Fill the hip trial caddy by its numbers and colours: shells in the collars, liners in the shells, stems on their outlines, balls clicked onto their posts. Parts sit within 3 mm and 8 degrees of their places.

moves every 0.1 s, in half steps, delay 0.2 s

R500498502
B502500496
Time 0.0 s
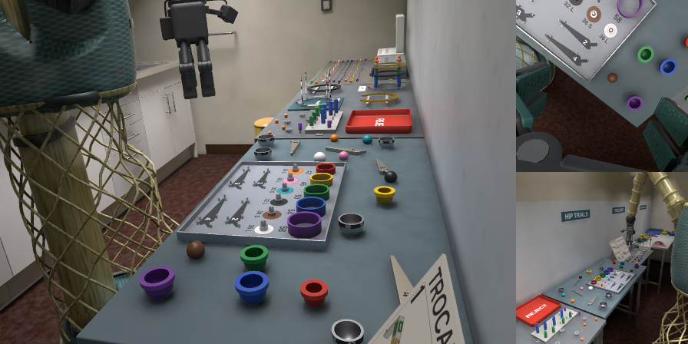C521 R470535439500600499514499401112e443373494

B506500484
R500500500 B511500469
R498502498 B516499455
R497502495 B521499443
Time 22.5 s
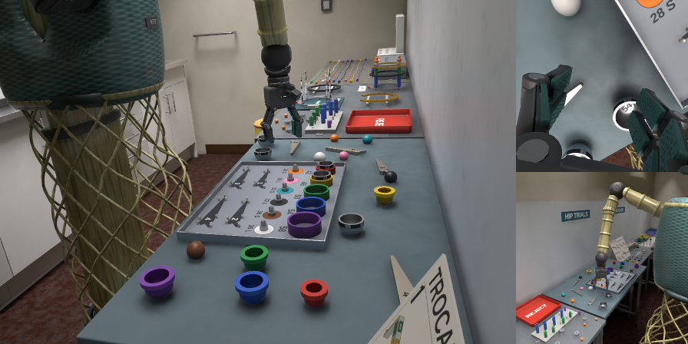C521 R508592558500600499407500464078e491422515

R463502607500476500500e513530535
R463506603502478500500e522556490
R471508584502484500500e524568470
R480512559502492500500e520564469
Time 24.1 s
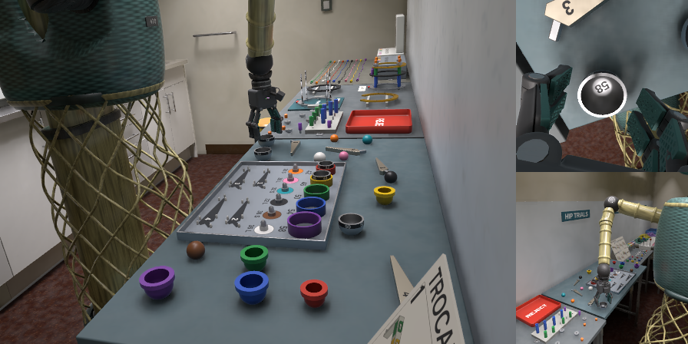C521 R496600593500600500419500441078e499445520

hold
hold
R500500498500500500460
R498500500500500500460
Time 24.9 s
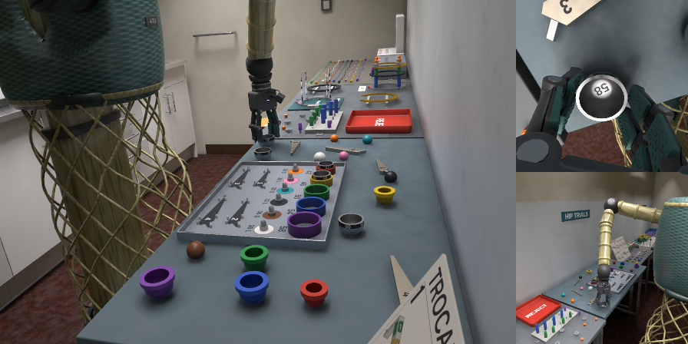C521 R496601593500600500419500441056e500448519

R500496500500500500490
R500476498
R502452490
R503438462500502500500
R505440432500504500500e474444427
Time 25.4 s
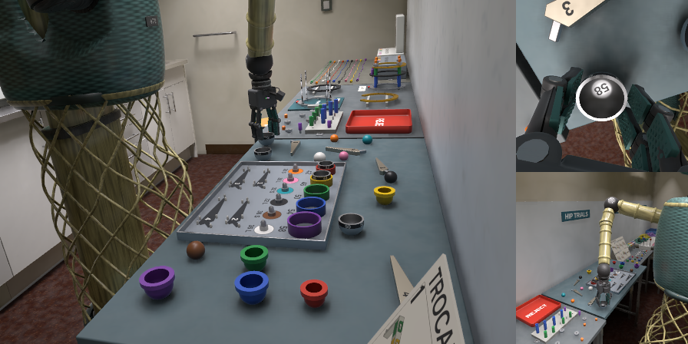C521 R496598592500600500419500441056e500446519

R510456408500506500500e471456409
R513476394500508502500e471472411
R515492391500510502500e470478413
R513498392500514500500e468484414
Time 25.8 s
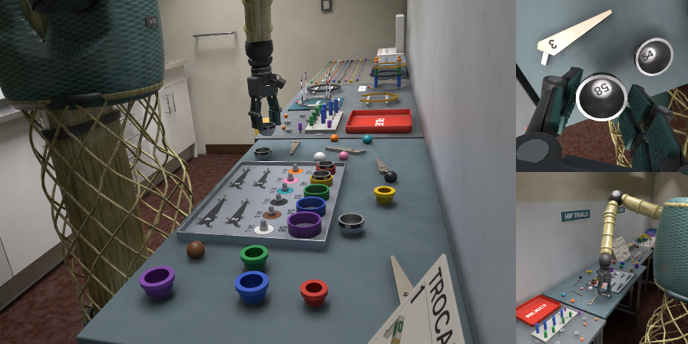C521 R498587577500600500417500444056e494435505

R511500392498516500500e467486418
R512498390498516500500e463486419
R513498392500516500500e461488421
R513500391500518500500e457488420
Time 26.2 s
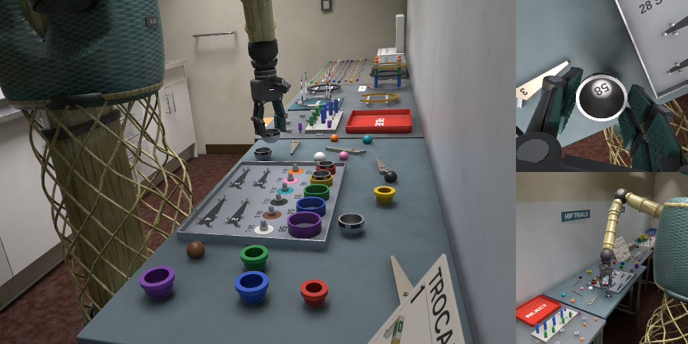C521 R500586553500600500412500453056e487431486

R513500391498518500500e456492424
R513500392498516500500e454494426
R513498392500516500500e451492429
R513498392500518500500e450496433
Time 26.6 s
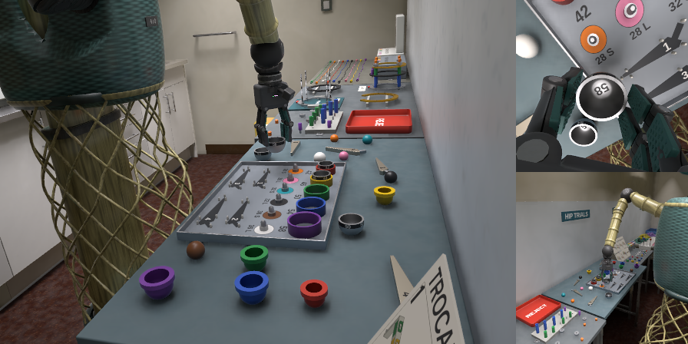C521 R503586529500600500406500465056e478429468

R513498391498518500500e448500433
R511500392498516502500e449504437
R513498392498516500500e447506439
R513498392498518500500e447506441
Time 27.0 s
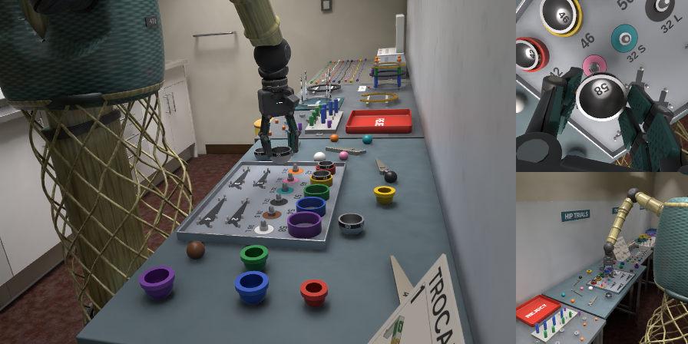C521 R506586505500600500403500477056e466429453

R513498392500518500500e446508444
R513500392500518500500e447512447
R513500392500516500500e449514451
R513498391498516500500e452516456
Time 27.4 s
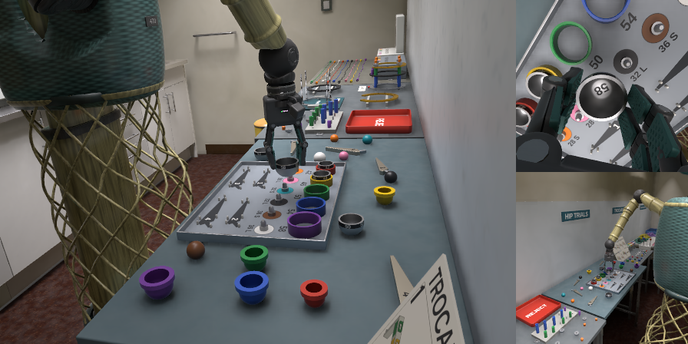C521 R508586482500600501401500490056e454430439

R513500391498516500500e450520455
R513502392498514500500e455520460
R512506396498510500500e460526464
R513508405498508500500e467528469
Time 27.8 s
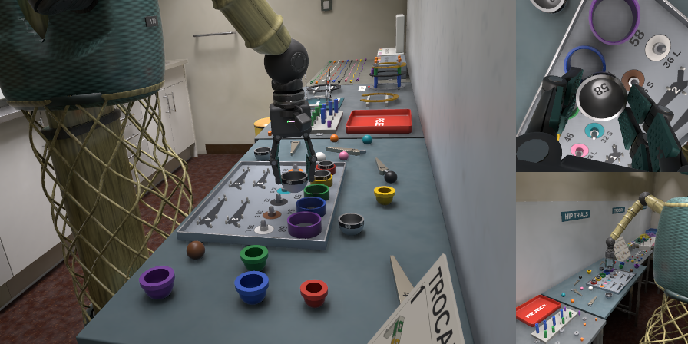C521 R512586455500600500400500503056e440436426

R508514428500506500500
R505518456
R504512480
hold
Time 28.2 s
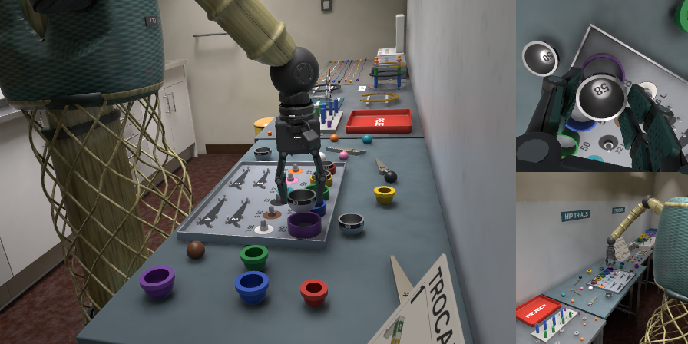C521 R513589439500600501400499507056e435441422

hold
hold
hold
hold
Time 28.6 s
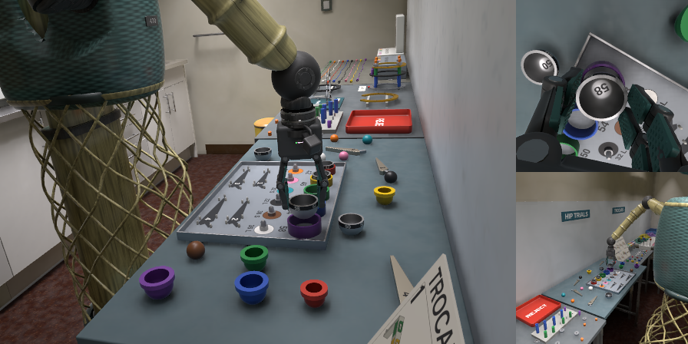C521 R514590438500600500400500507056e435442421

R499520504
R499538504
R499542504
R500532502e512520502
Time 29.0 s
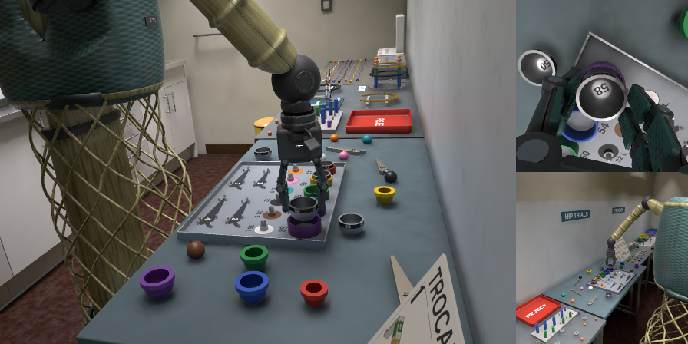C521 R513593438500600500400500507056e436443421

R498518500e502514498
Re498506498
hold
hold
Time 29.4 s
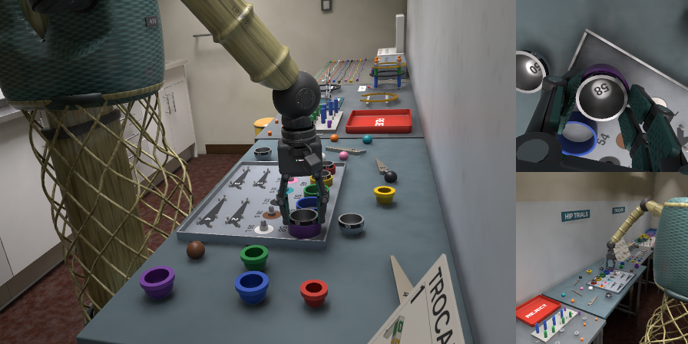C521 R513599438500600500400500507056e439447422

R500502502498500500514
hold
hold
R502498500
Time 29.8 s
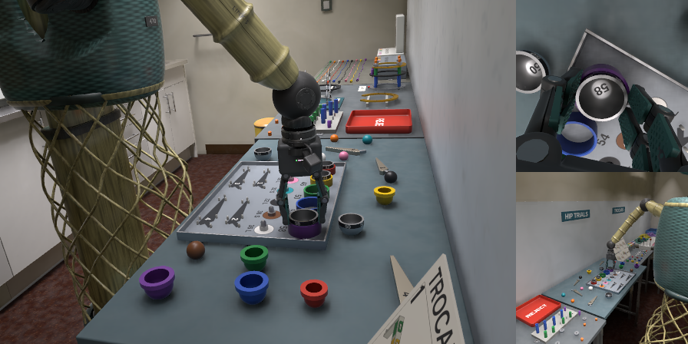C521 R513599438500600500400500507070e440447422

R502494500
R502478500
R510464500
R541464498e504498503
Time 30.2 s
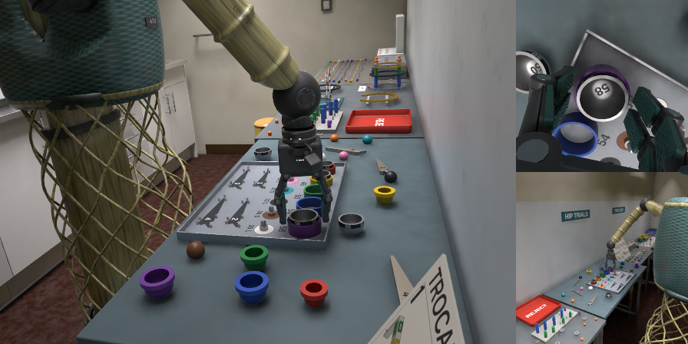C521 R513597438500600500400500507070e439446422

R572474498
R588490497
R586500499
R561510500e537534518
